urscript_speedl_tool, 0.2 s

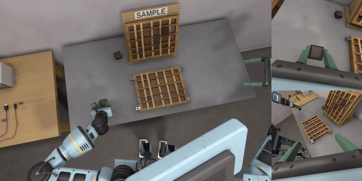R 545 762 263, -81 58 11, 16 3 99, 110. L -202 990 149, -11 72 69, 98 -3 18, 41. Base. Camera 1113, 0 98 22, 100 0 0

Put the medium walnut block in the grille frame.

speedl(in_tool([0.000, 0.000, 0.000, 0.00, 0.00, 0.00]), a=5) # right
rq_move(0) # right
speedl(in_tool([0.021, 0.267, 0.030, -0.05, 0.08, -0.04]), a=5) # left
rq_move(183) # left
set_base([0.000, 0.000, 0.00])
